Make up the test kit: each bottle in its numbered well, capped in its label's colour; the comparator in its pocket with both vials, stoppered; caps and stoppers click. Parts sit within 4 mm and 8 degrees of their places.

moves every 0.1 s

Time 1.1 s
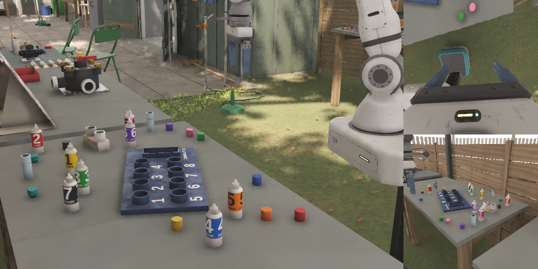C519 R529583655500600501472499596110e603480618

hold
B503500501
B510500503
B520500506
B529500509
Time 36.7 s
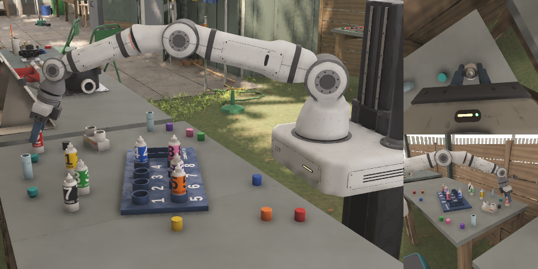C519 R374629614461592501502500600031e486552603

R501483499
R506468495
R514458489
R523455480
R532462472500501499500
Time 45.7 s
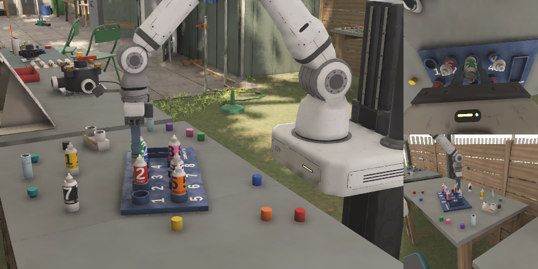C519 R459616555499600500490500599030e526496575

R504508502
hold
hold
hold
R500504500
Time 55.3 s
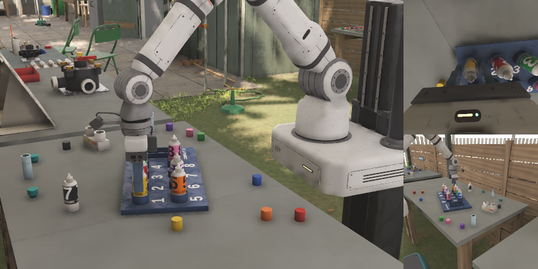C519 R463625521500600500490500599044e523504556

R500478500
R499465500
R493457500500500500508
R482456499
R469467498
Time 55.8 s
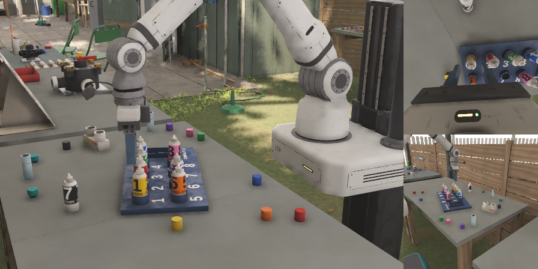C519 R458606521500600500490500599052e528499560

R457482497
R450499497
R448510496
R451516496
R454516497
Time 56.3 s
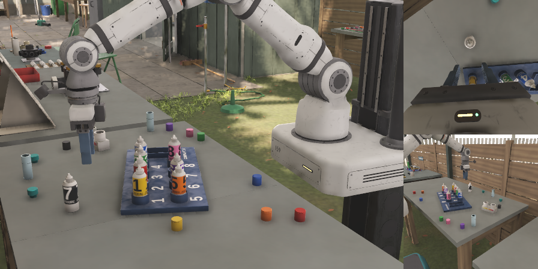C519 R436607519501600500490500599052e513513557

R462514498
R474510499
R486505499
hold
hold
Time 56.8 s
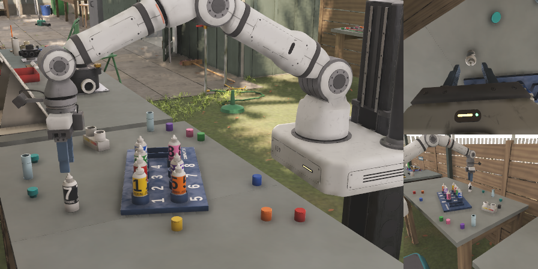C519 R424612518500600500490500599052e504526555

hold
hold
R500500500
R500503500
R500508500500499500500
R501518500
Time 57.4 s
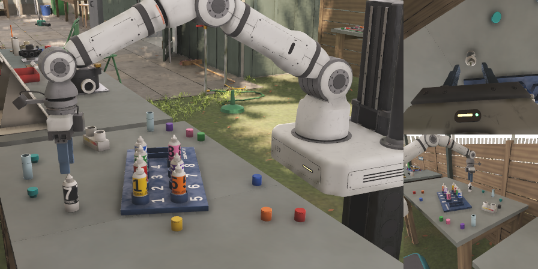C519 R424613518500600500489500599052e504526555

R501529500
R501534500
R500531500
R500522500500500500476
R501513501
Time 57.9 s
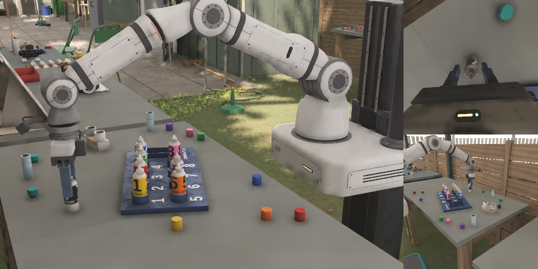C519 R424627518500600500489500599052e501532554

R500506500
hold
hold
hold
R500496500
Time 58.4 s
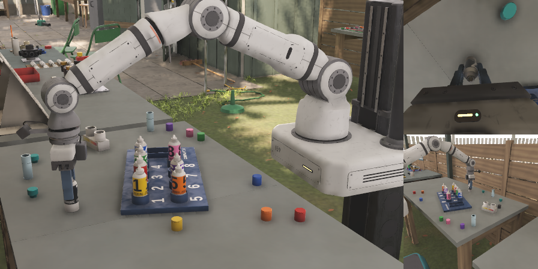C519 R424629518500600500489500599031e501533554

R500488501500500500496
R502475502
R505461504
R512452508
R521450514
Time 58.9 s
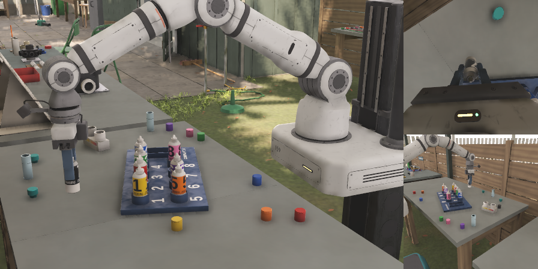C519 R426615520500600500489500599031e505524556

R530456520
R538465525
R543475529
R546484531
R547491532
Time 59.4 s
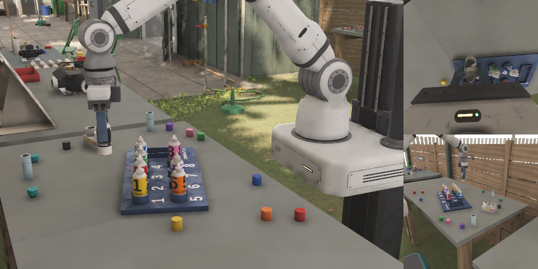C519 R445599533500600500489500599031e523500566

R548496533
R548500533
R549504533
R547511532
R544519530
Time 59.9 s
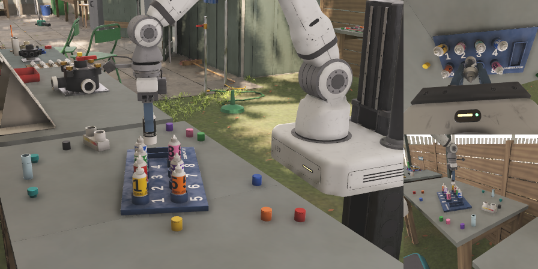C519 R470600550500600500489500599031e541487576

R537529525
R528538519
R517538511
R508529505
R502517502
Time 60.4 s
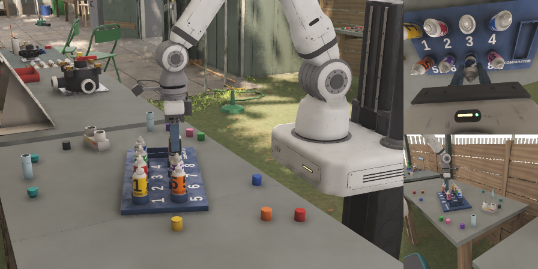C519 R482616558500600500489500599031e540487577

hold
R500501500
hold
hold
R500504499
R500508499500501501500
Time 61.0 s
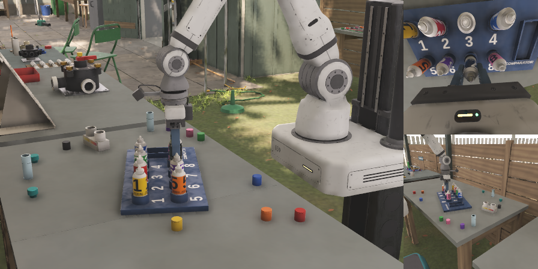C519 R482619558500600500489500599031e538488577

R500512499
R500512500
R500512500
R500511500
hold
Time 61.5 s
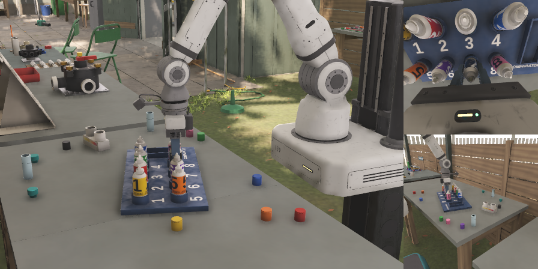C519 R482625558500600500490500599031e534491575

hold
R500500500
hold
R500500500500500500513
hold
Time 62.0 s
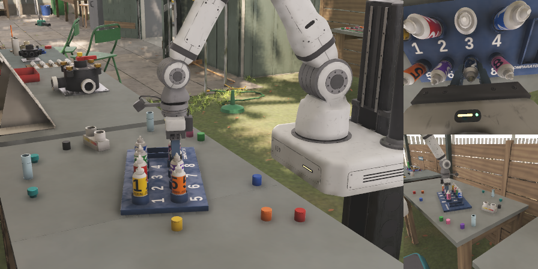C519 R482625558500600500490500599031e534491575

hold
hold
hold
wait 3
R500498500
R500492500
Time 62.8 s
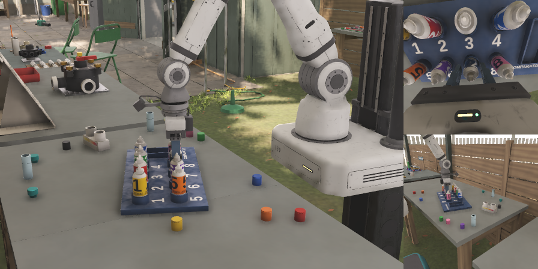C519 R482625558500600500490500599044e534491575

R500482500
R500467501
R501456503
R502456514
R503465527
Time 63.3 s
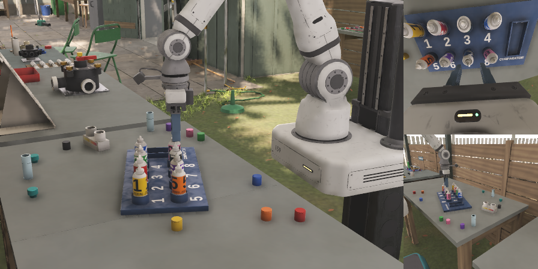C519 R483607562499600500490500599044e546484580

R503482543
R504496553
R504507558500500499500
R504512558
R505517557
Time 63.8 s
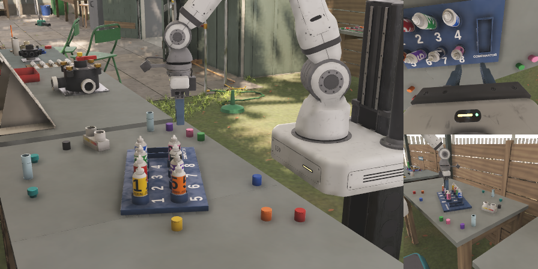C519 R484607589500600499490501599044e550482590

R505519556
R504519556
R504520557
R504520557
R505520556
